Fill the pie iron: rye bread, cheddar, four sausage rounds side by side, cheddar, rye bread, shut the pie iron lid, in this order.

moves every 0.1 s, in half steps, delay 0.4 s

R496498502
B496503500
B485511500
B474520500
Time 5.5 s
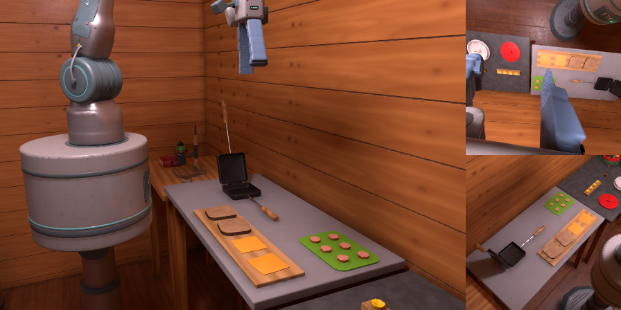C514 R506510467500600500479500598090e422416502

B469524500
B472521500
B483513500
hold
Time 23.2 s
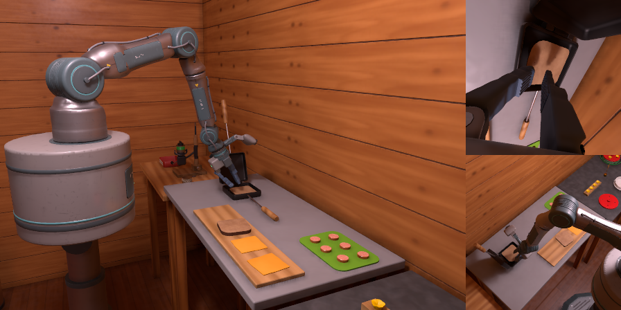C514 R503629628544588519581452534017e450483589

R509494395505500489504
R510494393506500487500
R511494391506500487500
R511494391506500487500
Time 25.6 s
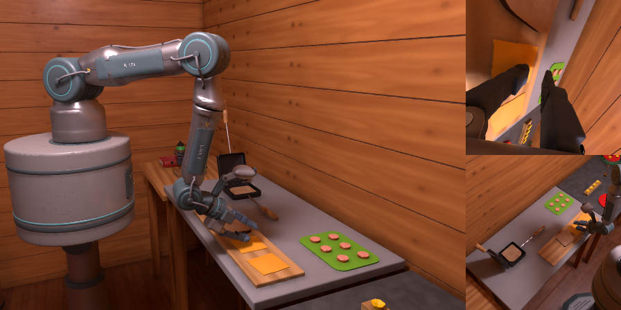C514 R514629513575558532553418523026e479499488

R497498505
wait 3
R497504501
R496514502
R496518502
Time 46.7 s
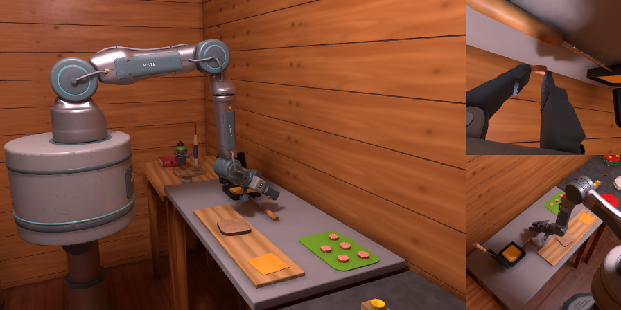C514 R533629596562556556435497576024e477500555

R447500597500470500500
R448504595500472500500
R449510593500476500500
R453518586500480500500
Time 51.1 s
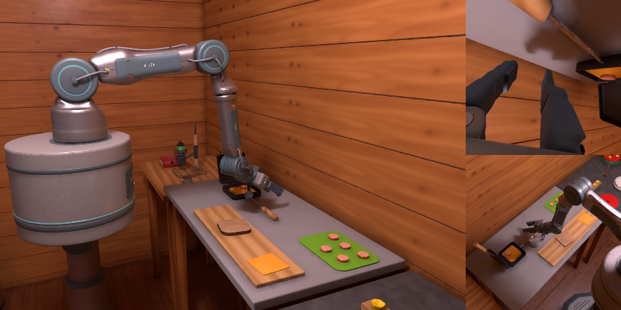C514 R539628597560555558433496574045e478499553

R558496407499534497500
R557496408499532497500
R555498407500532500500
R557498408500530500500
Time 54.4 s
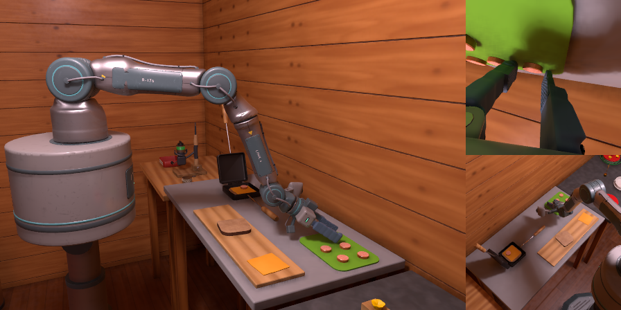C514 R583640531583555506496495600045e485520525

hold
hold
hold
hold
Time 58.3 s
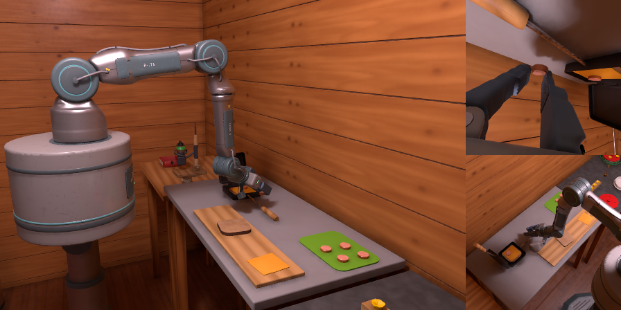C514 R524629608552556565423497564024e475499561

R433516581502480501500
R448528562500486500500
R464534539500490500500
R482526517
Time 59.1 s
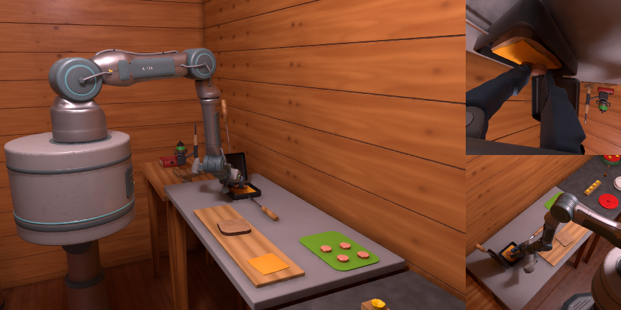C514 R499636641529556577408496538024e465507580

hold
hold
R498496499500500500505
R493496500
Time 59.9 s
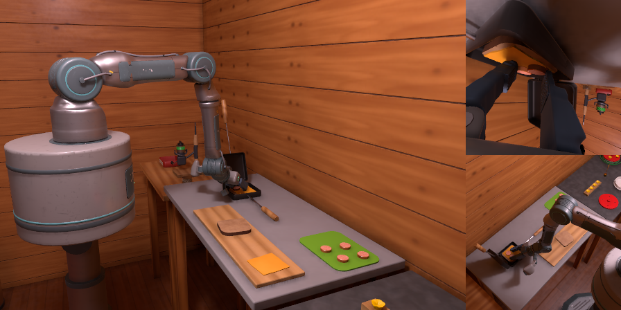C514 R499637641529556577408496538046e465508580

R499474497
hold
R498492499
hold
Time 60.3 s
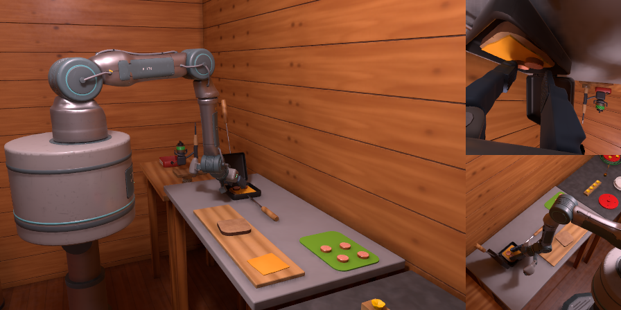C514 R498633642529556577408496538046e464504581

hold
hold
hold
R500496496
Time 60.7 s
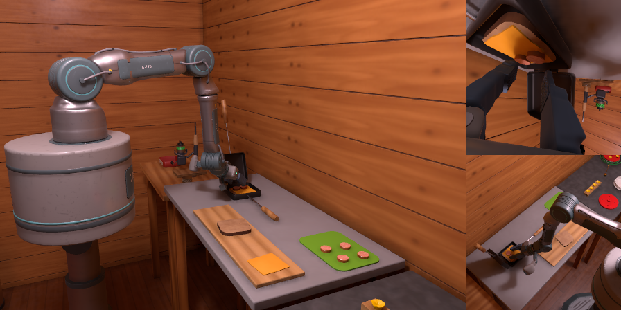C514 R498632642529556577408496538046e464502580

hold
hold
R498498496
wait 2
R511484474502502501500
R526474448502504501500
R541476422501508498500
R546484411501512498500
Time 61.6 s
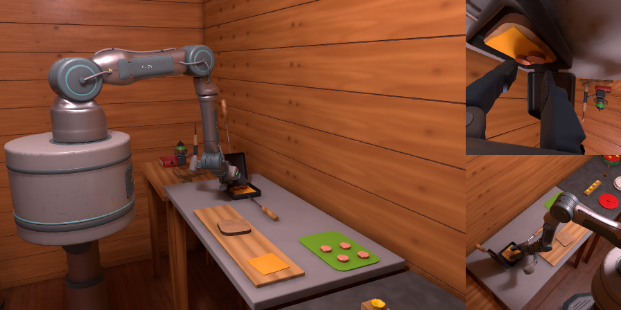C514 R498632641529556577408496538046e464502580

R549490406500514500500
R552494405500516500500
R552498405500518500500
R552498405500520500500
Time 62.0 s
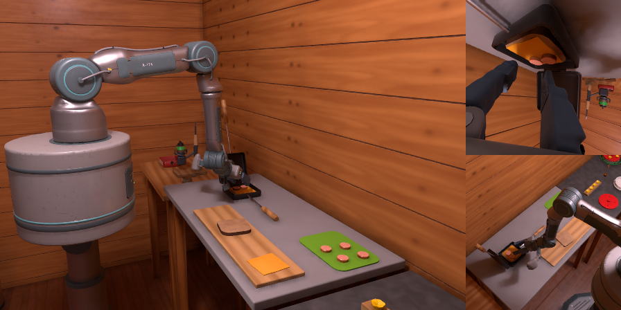C514 R504628629533556576409496542046e470498570

R550496404500522500500
R551496402500522500500
R551498402500524500500
R552498405498524499500
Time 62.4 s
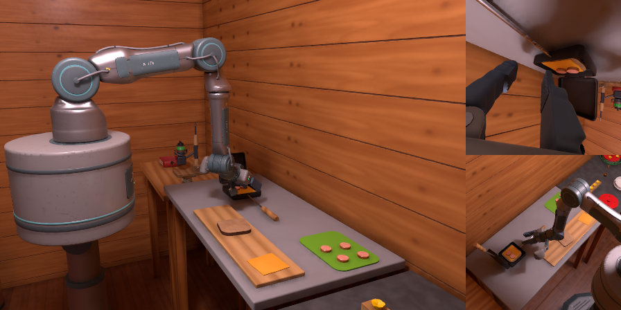C514 R516628609542556572415496553046e477498556

R550498404498524499500
R552498405501524498500
R550498404501526498500
R550498404500526500500
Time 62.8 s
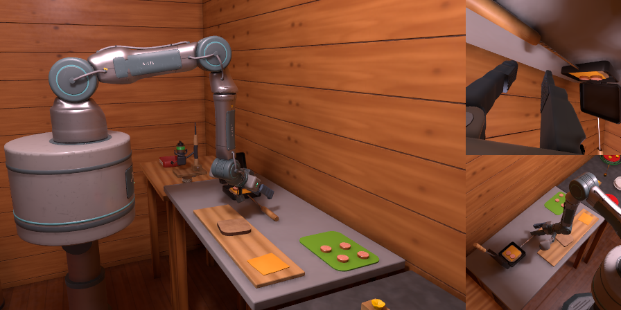C514 R527627588553555564425495566046e481497542

R550496404498524499500
R552498405498524499500
R550498404500524500500
R550498404500522500500
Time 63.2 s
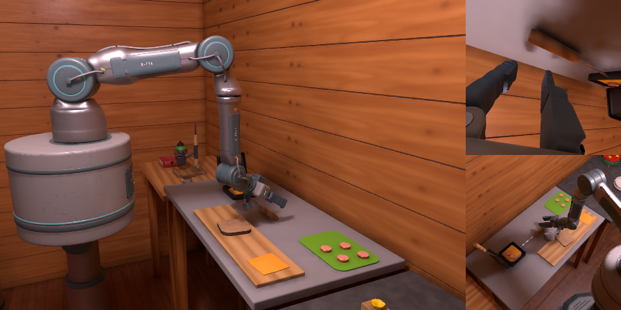C514 R538628567564555554438495578046e483498529

R550498404498520499500
R549498406498520499500
R549502406500518500500
R548508407500516500500
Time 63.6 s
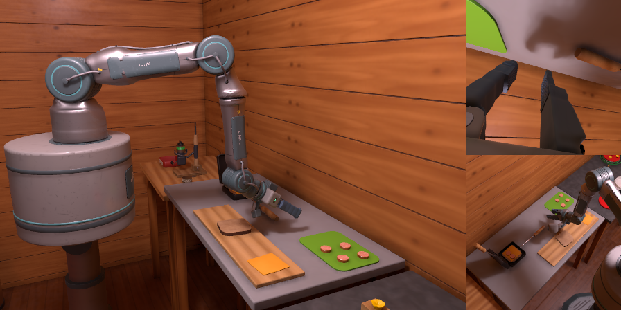C514 R550628546572555542452495588046e484499518

R544518414500514500500
R537524426498512499500
R523530451498508499500
R512530477
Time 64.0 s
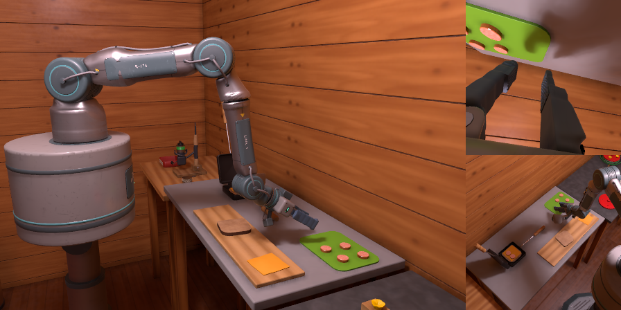C514 R561628525577555532464495593046e484503506

R501520494
hold
hold
hold
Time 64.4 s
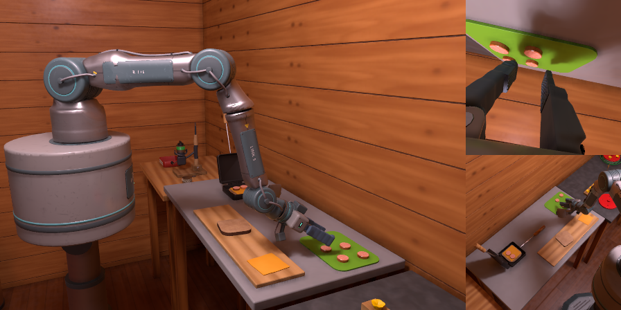C514 R568635511579555527471495596046e484511500

hold
hold
hold
R498496503
R497496505
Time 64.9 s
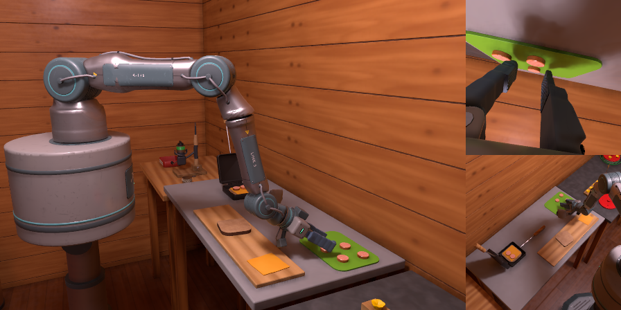C514 R569637511579555526471496596046e484512500

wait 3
R502510504
R506522506500502500500
R503520507
R500506504
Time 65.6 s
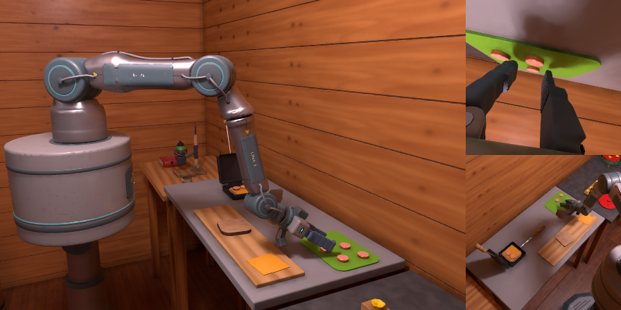C514 R568637511579555526471496596046e484512501

hold
hold
R499498502500500500478
hold
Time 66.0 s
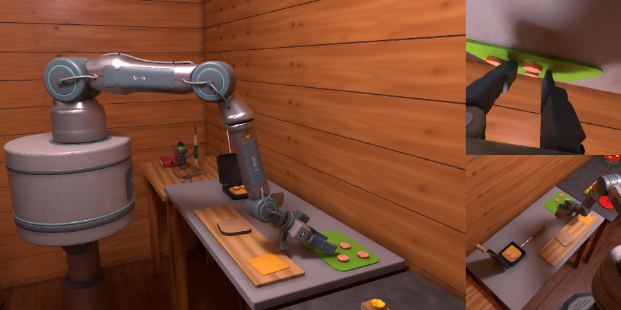C514 R570640512579555526472496596046e484516502

hold
hold
hold
hold
hold
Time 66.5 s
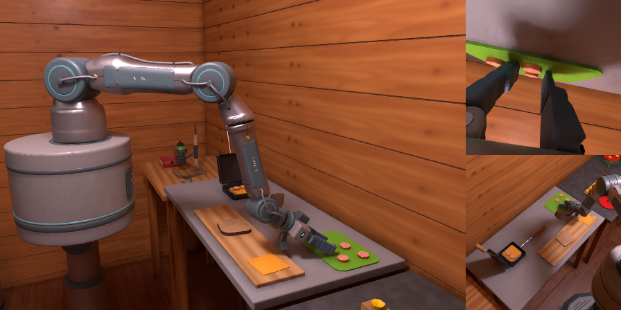C514 R570640512579555526472496596024e484516502

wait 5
R498494503
R498488503
R497478501
R497468501
R497470501
R499480502
hold
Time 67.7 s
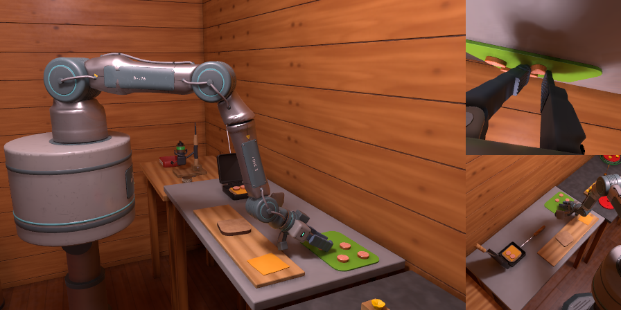C514 R570639512579555526472496596024e484514502

hold
R497496501
hold
hold
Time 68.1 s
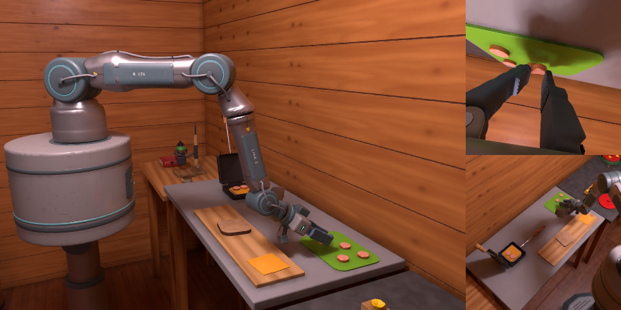C514 R570635512579555526472496596024e484510502

R486482527500498500500
R472468556500494500500
R463468583498490499500
R454480596500486500500
R452488604500482500500
R451492606500480500500
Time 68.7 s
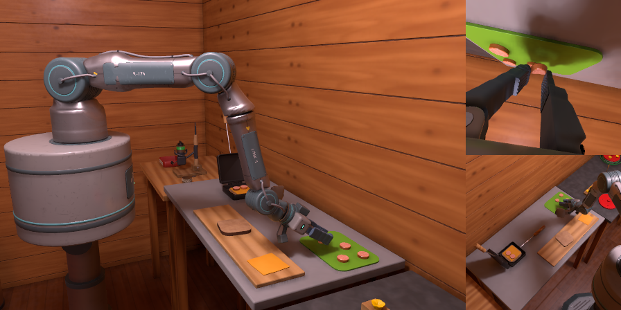C514 R568633516579555527471495596024e484506505

R451494606500478500500
R450496608500476500500
R450496608500474500500
R449498605500472500500
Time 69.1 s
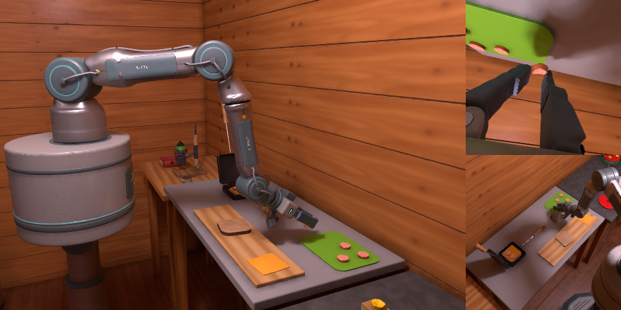C514 R559629536576555535461496592024e484501517

R449498605502472501500
R449498605502472501500
R449496605500472500500
R447496604500472500500
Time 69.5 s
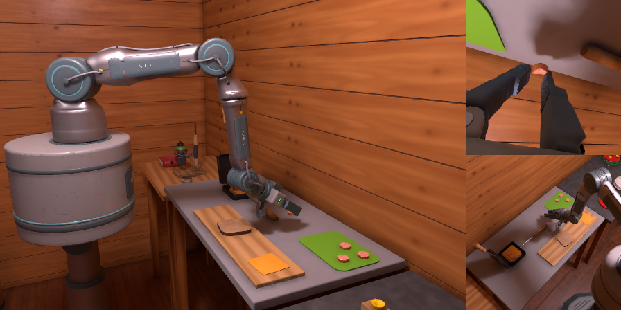C514 R549629559568556547445497584024e484500529

R447496604500472500500
R449498605502472501500
R450498603502474501500
R448498602500476500500
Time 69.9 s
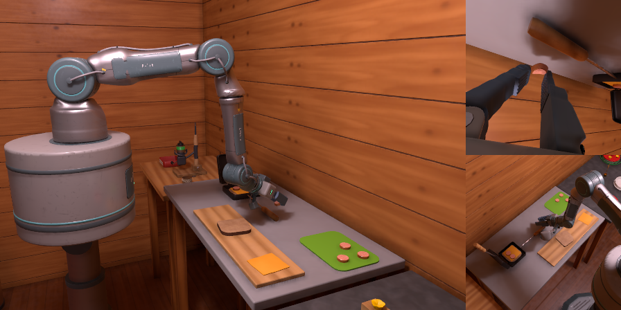C514 R538629582557556560429496571024e482500541

R448498602500476500500
R449502600502478501500
R450508596502482501500
R453516591500484500500
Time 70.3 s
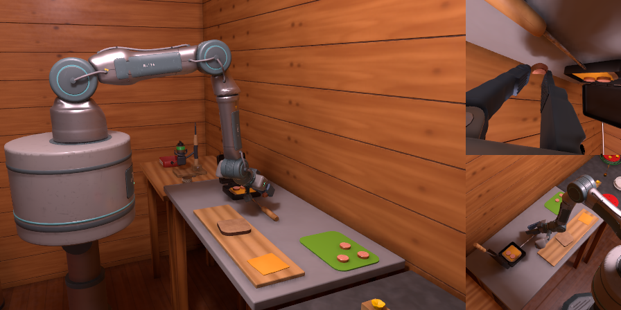C514 R527629605544556570417496556024e478500555

R463528571500488500500
R475534548
R487526520
R495510504501498498517
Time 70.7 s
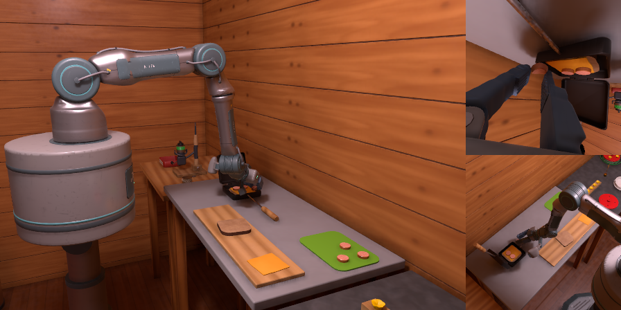C514 R517631627533556576410496543024e472504568

hold
hold
hold
R497498498500500500505
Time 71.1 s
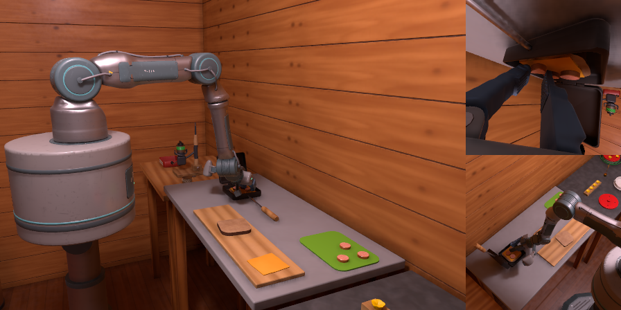C514 R513637636530556577408496539024e470510572

R494498499
R491496499
R491486499
R494474499
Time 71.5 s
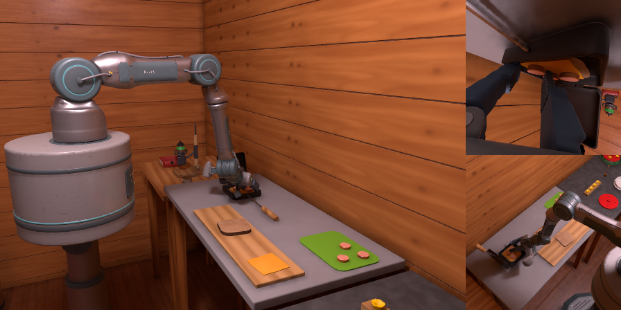C514 R512637636530556577408496538042e470510573

R497470498
R498476499
R498484499
hold
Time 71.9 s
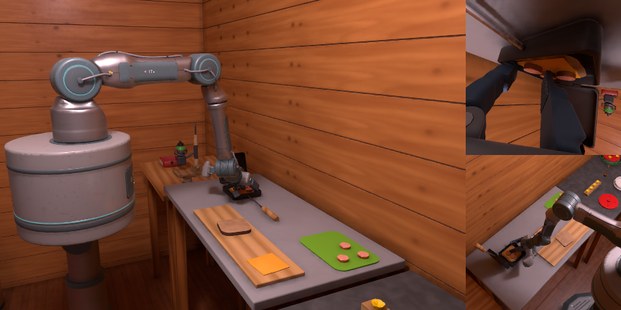C514 R511636637530556577408496538045e469507573

hold
hold
hold
R499496497
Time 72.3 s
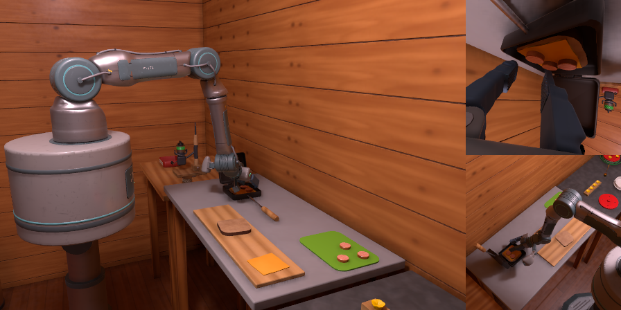C514 R511632637530556577408496538045e469504573

R500496496
R499496494
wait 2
R499498497
R500496496
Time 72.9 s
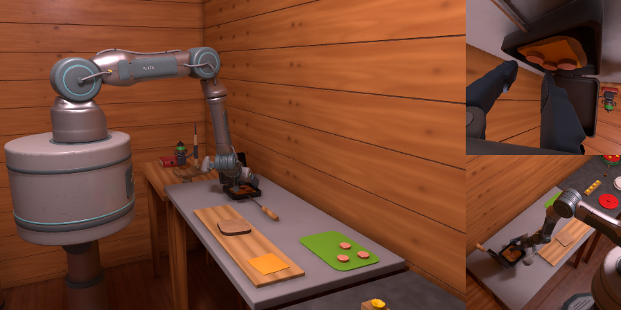C514 R511632636530556577408496538045e469504573

R513486475500502500500
R528476451502506501500
R544476426502512501500
R554484413500516500500
R558490407500522500500
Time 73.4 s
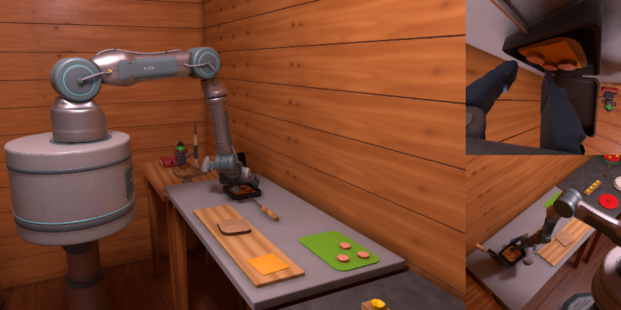C514 R512631635530556577408496539045e470503571

R559494405500526500500
R559494405500528500500
R561496406499530497500
R560496403499532497500
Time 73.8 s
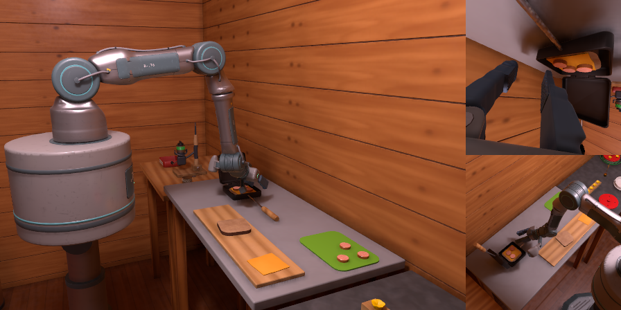C514 R523628617539556573413495549045e475500560

R559498402500534500500
R560498403500534500500
R560498403498534499500
R560498403498536499500
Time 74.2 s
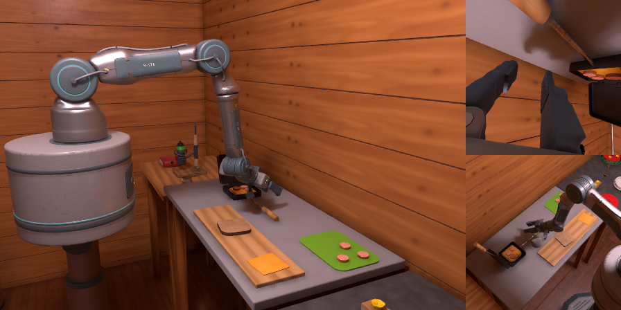C514 R537628597554555563426496567045e480499549

R557496404500536500500
R557496404500536500500
R559498402498536499500
R557498404498536499500
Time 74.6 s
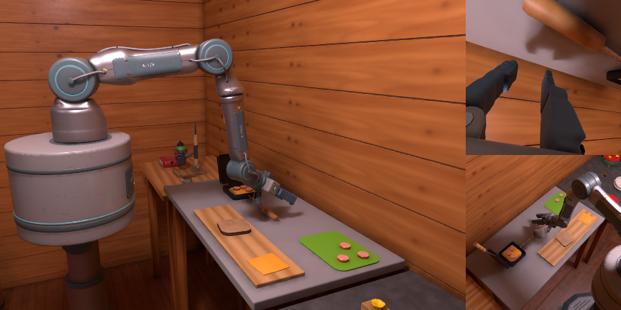C514 R550628576568556548445496583045e482500540

R557498404498534499500
R557498404498532499500
R556498403500530500500
R556502406500528500500
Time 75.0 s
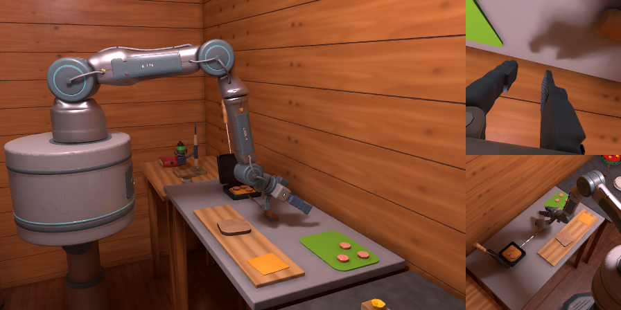C514 R563628554578556528469496595045e483501533

R555506407498526499500
R549516413498522499500
R545524424500518500500
R531532446500510500500
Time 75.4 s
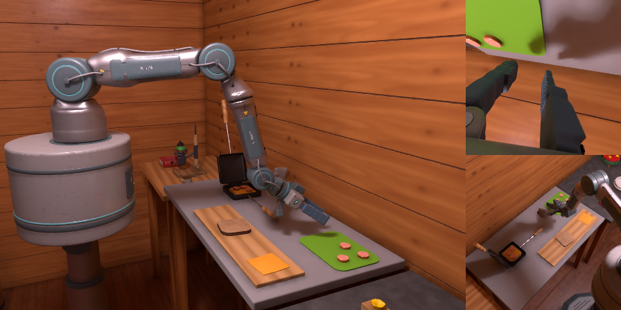C514 R576628533582556511490495599045e485504525

R515532472498504499500
R504520490
hold
R496498502
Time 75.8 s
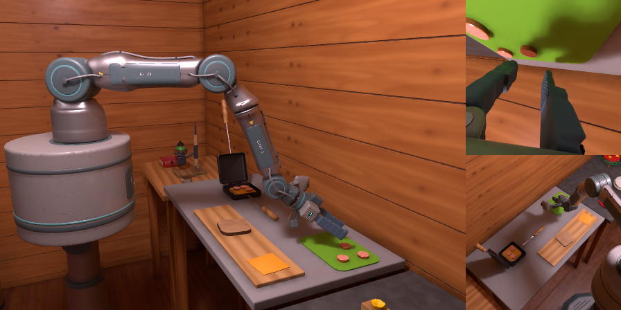C514 R585633517583556500503495600045e485514518

hold
hold
hold
hold
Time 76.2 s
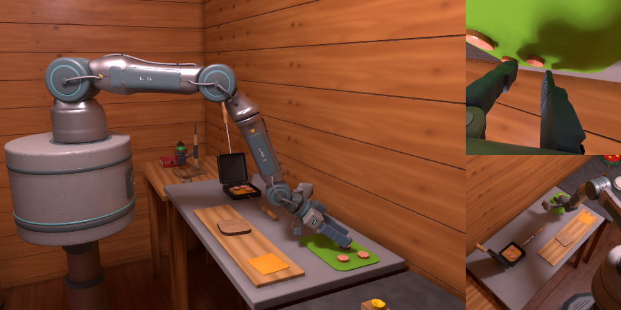C514 R586636516583555499503496600045e485517517

hold
R497496505
hold
R498496503
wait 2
R503510499501500498500
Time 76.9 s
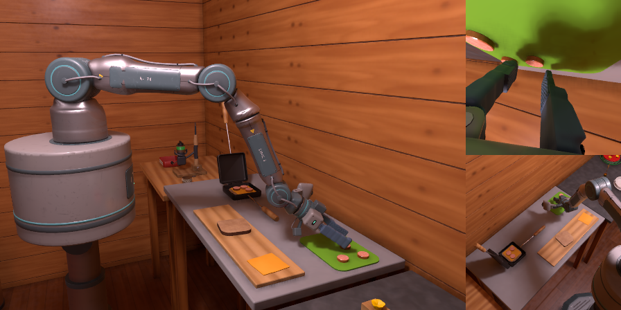C514 R586637516583556499503496600045e485517518

R508520498
R507518497
R503504499
hold
R497496501500500500478
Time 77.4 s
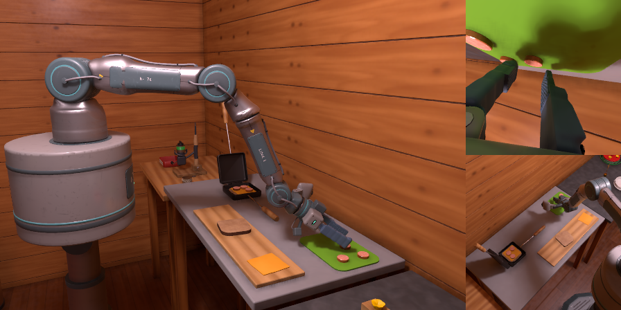C514 R587639516583555500503496600045e485521517

R497498501
hold
hold
hold
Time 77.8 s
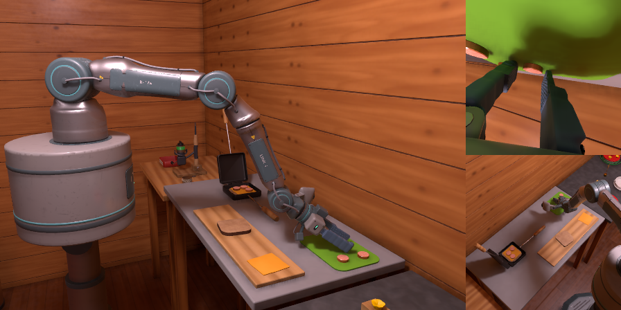C514 R588640516584555500503496600045e485522517

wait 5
R499496502
R499490502
R499484502
R497474501
R497468501
